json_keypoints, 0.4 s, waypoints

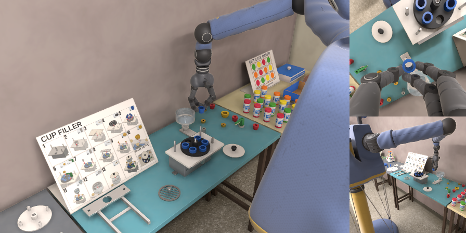R 758 -318 208, -2 3 -100, 55 84 1, 7, tips 0 -19 176, 15 25 179, -15 -4 173. Base. Camera -128 696 961, 62 -59 -52, -69 -72 -1
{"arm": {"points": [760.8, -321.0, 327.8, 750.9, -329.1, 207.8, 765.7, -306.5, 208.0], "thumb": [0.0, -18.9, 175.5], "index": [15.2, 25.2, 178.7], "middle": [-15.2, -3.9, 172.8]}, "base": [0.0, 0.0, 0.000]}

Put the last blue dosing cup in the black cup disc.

{"arm": {"points": [711.2, -191.8, 309.8, 703.2, -195.2, 189.6, 709.2, -176.1, 190.4], "thumb": [0.0, -6.6, 170.9], "index": [15.2, 5.2, 171.6], "middle": [-15.2, -5.0, 172.2]}}
